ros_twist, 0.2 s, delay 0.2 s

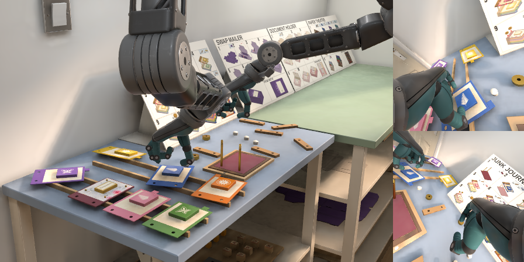R 283 -152 82, 1 0 -100, 73 69 0, 17, tips 17 25 106, 17 69 107, 6 44 74, -10 40 66. L 199 135 36, 1 -1 -100, -80 -59 0, 32, tips 15 -15 109, 15 -79 109, 6 -44 74, -10 -40 66. Base. Camera -704 787 496, 74 -60 -32, -63 -78 0

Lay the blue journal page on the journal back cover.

right_twist: {linear: {x: -0.015, y: 0.068, z: -0.050}, angular: {x: -0.01, y: 0.01, z: 0.73}}
right_gripper: {position: 0.017}
right_thumb: {thumb_x: 0.000, thumb_y: 0.000, thumb_z: 0.000}
right_index: {index_x: 0.000, index_y: 0.000, index_z: 0.000}
right_middle: {middle_x: 0.000, middle_y: 0.000, middle_z: 0.000}
right_ring: {ring_x: 0.000, ring_y: 0.000, ring_z: 0.000}
left_twist: {linear: {x: -0.002, y: -0.002, z: -0.001}, angular: {x: 0.00, y: 0.00, z: 0.00}}
left_gripper: {position: 0.032}
left_thumb: {thumb_x: 0.000, thumb_y: 0.000, thumb_z: 0.000}
left_index: {index_x: 0.000, index_y: 0.000, index_z: 0.000}
left_middle: {middle_x: 0.000, middle_y: 0.000, middle_z: 0.000}
left_ring: {ring_x: 0.000, ring_y: 0.000, ring_z: 0.000}
cmd_vel: {linear: {x: 0.000, y: 0.000}, angular: {z: 0.00}}
